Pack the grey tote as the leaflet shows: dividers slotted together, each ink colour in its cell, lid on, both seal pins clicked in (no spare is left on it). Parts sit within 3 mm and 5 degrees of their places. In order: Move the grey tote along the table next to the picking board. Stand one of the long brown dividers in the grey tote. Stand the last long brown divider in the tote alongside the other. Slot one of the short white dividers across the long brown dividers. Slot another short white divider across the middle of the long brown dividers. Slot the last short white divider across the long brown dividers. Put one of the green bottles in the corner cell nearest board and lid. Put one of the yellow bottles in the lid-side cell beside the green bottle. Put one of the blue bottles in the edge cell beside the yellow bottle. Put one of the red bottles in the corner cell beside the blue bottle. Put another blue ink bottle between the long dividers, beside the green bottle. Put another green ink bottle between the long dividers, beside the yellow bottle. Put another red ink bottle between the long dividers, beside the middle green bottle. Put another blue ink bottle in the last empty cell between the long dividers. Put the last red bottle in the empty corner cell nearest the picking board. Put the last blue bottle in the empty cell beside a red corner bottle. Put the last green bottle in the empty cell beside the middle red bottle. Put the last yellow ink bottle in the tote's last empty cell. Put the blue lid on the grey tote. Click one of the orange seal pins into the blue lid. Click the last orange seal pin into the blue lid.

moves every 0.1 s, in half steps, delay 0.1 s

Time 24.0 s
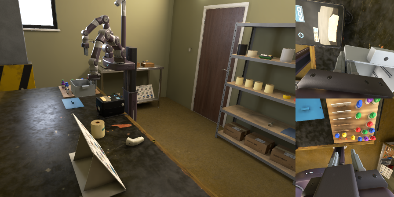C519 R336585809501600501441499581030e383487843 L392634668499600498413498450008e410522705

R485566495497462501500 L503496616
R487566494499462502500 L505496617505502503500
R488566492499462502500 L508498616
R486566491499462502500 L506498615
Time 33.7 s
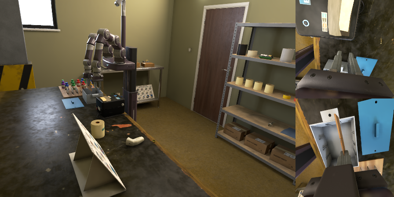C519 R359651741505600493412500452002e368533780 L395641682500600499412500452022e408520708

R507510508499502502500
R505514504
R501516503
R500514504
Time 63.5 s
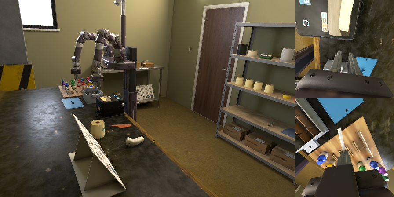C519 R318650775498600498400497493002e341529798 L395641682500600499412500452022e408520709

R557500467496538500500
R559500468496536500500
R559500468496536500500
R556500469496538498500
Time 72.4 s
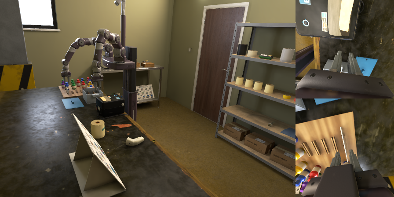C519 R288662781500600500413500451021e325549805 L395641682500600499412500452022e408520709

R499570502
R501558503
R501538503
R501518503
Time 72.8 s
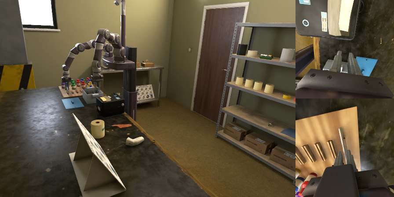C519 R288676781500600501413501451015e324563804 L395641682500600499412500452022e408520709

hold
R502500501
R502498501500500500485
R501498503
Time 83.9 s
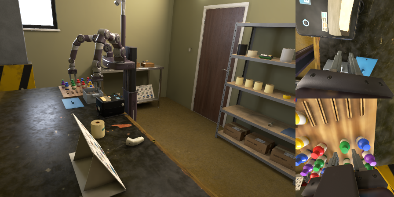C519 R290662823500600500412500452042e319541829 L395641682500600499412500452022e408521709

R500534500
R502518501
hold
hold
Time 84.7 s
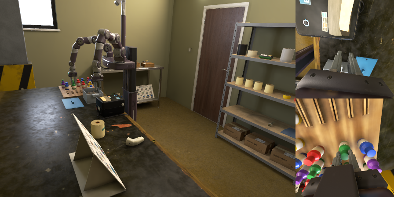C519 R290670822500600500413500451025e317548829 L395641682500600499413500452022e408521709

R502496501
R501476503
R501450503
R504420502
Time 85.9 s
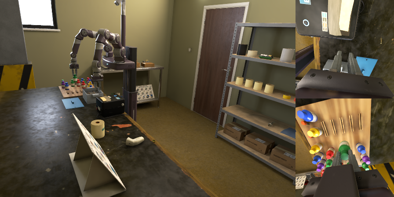C519 R302643808500600500413500452025e331523821 L395641682500600499412500452022e408521709

R574502418
R574502418
R575502416
R575502416
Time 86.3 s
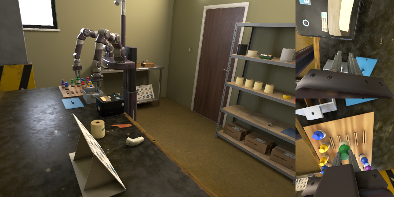C519 R317644791500600501413500452025e340522808 L395641682500600499412500452022e408521709

R572500417496500498500
R571500418
R571500418
R569502424
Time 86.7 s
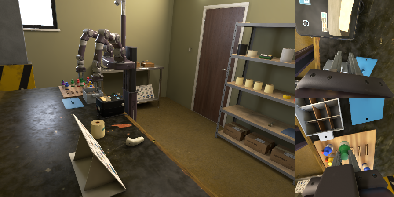C519 R332644773500600500413500452025e350523797 L395641682500600499412500452022e408521709

R563500432
R545498450
R528494469
R515496487
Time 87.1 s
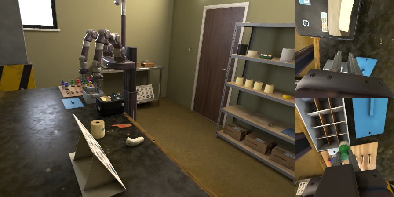C519 R344645759500600500413500452025e359525789 L395641682500600499412500452022e408521709

R506500496
R503502499
hold
hold
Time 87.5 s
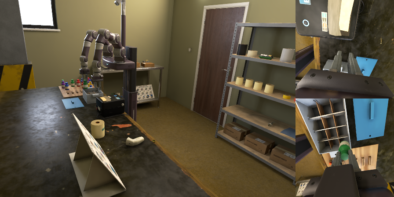C519 R345645757500600499413500452025e361526788 L395641682500600499412500452022e408521709

R501498503
hold
hold
R502520505500502500500
R502544505500504500500
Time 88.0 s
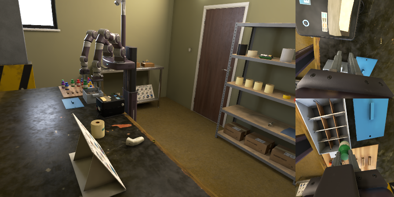C519 R346645757500600499413500452025e361526788 L395641682500600499413500452022e408521709

R502564505
R499574502500500500500
R501578503
R501574503
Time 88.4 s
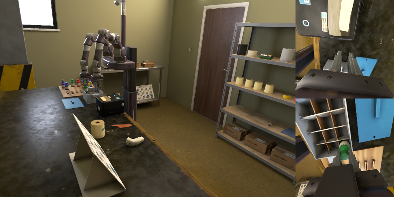C519 R346658757501600500412501453025e359536784 L395641682500600499412500452022e408521709

R501556503
R501536503
R501516503
R500506504500500500510
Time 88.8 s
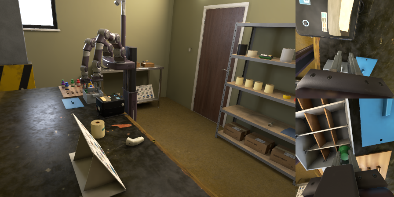C519 R346670757501600500412501453025e357547781 L395641682500600499412500452022e408521709

R501502503500500500503
R501498503
R501472503
R502448510
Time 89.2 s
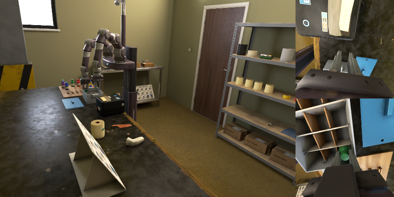C519 R346671757501600500412501453028e357548781 L395641682500600499412500452022e408521709

R499442535
R495456564
R491476584
R490492597500500500518
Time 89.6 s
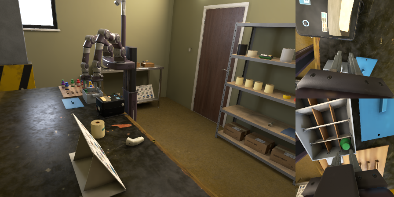C519 R345661763500600500412500453028e357538785 L395641682500600499412500452022e408521709

R489500603
R489502603
R489502603
R491502604502500501500e479500568 Le500500500
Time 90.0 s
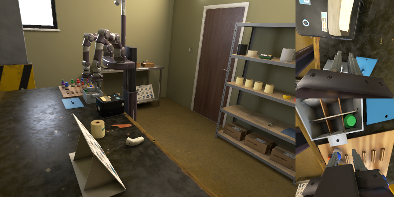C519 R343660783500600499412500453046e351534794 L395641682500600499412500452022e408521709

R491502604e484502576 Le498500499
R493502600e487502576 Le496500498
R494500579501498498500e488500558 Le497500496
R499500555e489500537 Le497500496
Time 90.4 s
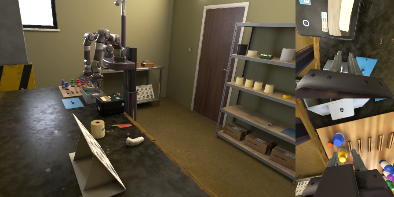C519 R341660803500600500412500453046e349534811 L395641682500600499413500452022e408521709

R500502529
hold
R502502505
hold
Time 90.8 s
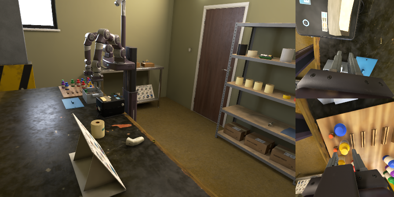C519 R340661810501600500412501452046e348534816 L395641682500600499412500452022e408520708

hold
R501498503
Re492498494
hold
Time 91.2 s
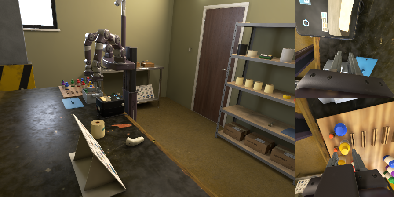C519 R340661810501600500412501452046e349534817 L395641682500600499412500452022e408520708

hold
R500520504500500500496
R499540506
R499542506
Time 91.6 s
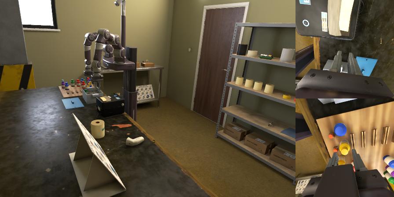C519 R340662810501600500412501452044e348535816 L395641682500600499412500452022e408520708

R500532504
R501518503
hold
hold
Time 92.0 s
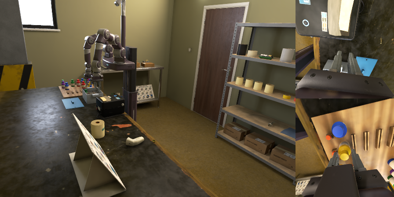C519 R340670811501600501412501452042e347543816 L395641682500600499412500452022e408520708

R501498503499500502460
R499498502499500502460
R499498502500500500464
hold
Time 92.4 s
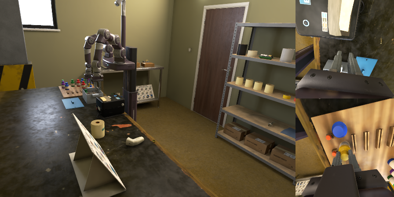C519 R340670811500600500412500452025e347543816 L395641682500600499412500452022e408520708

R503496504
R503474504
R502446501
R502418501e503420504 Le502500501
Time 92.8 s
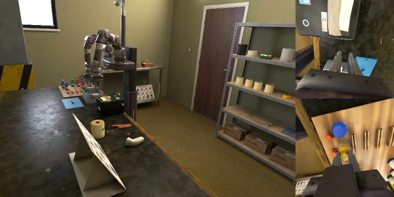C519 R340668811501600500412501452025e347541816 L395641682500600499412500452022e408520708

R503400499
R505400480
R511416459
R514450427
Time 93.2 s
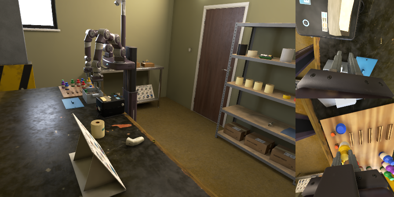C519 R340649809500600500412500452025e351523818 L395641682500600499412500452022e408521708

R520482401
R523500389
R524502388496500498500
R524502388
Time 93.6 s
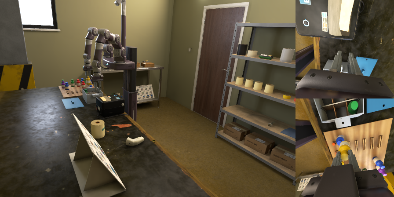C519 R344643791500600502412501452025e359520809 L395641682500600499412500452022e408521709

R524502388
R523502389
R522502391
R522500396
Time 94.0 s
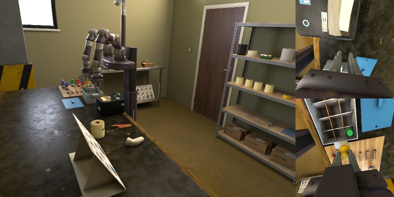C519 R348644768500600501412501452025e363525797 L395641682500600499412500452022e408520709

R521500404
R515498430
R509496458
R505496480
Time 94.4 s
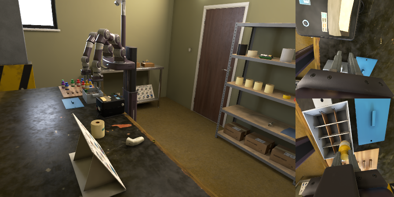C519 R352645748500600501412501452025e367531788 L395641682500600499412500452022e408520709

R503500493
hold
R500500500500502500500
hold
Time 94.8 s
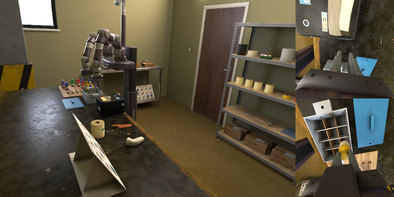C519 R352645745500600500412500452025e367533787 L395641682500600499412500452022e408520709

hold
hold
hold
R497512505500498500500
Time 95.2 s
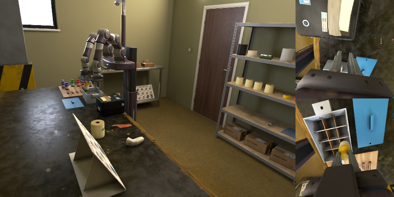C519 R352645745500600500412501453025e367533786 L395641682500600499413500452022e408520709

R496528505
R496546505
R499558502
R501566503
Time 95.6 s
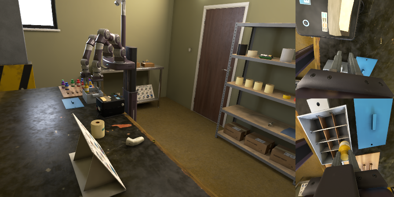C519 R351652745501600501412501452025e366537785 L395641682500600499412500452022e408520709

R501566503
R501560503
R501550503
R501536503
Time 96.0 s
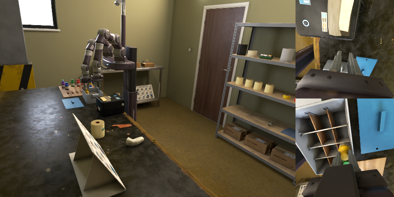C519 R351666745501600501412501452025e365549781 L395641682500600499412500452022e408520709

R501524503
R501514503
R501506503499500502510
R501500503499500502504
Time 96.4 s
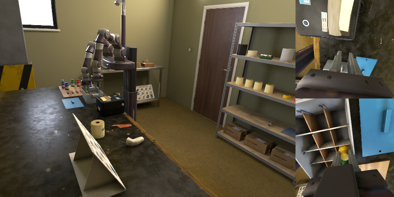C519 R351671745500600501412501452025e364554780 L395641682500600499412500452022e408520709

R501496503
R500472504
R501448512
R500442538
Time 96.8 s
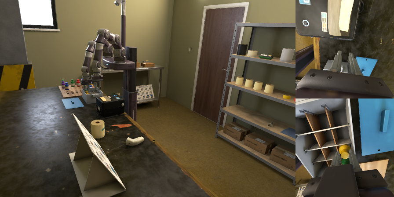C519 R351668746500600500412500452029e365552781 L395641682500600499412500452022e408520709

R499454572
R496476602501500498500
R493492614501498498517
R493500618
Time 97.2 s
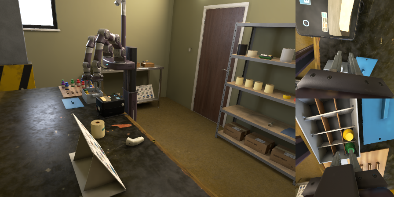C519 R351660761500600500412500452029e364540787 L395641682500600499412500452022e408520709

R494502616
R496502617
R496502613502500501500
R496500593e481492542
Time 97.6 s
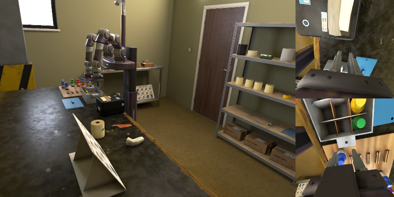C519 R350661784501600500413500451046e359535797 L395641682500600499412500452022e408520709

R497498567e490496540 Le497502501
R499500539e499500526 Le498500499
Re501504512 Le496500498
hold
